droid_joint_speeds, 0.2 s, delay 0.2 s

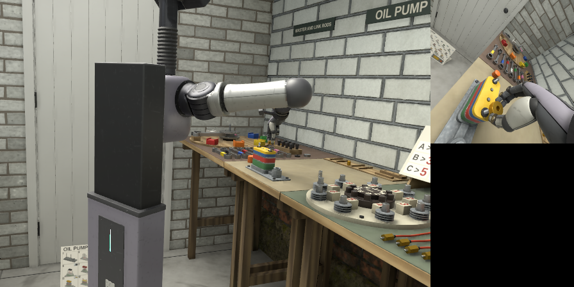R joints 124 74 56 117 -81 -47 -3, 468 -186 989, 0 0 -100, 74 67 0, 22, tips 13 22 104, 20 56 106, 6 57 105, -8 36 47. Torso joints 776. Base. Camera -834 -907 1203, 78 60 -16, 62 -78 6

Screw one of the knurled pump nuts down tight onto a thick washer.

[0.00, 0.00, 0.00, 0.00, 0.00, 0.00, 0.00, 0.91, 0.000, 0.000, 0.000, 0.000, 0.000, 0.000, 0.000, 0.000, 0.000, 0.000, 0.000, 0.000, 0.000, 0.000, 0.000, 0.00]
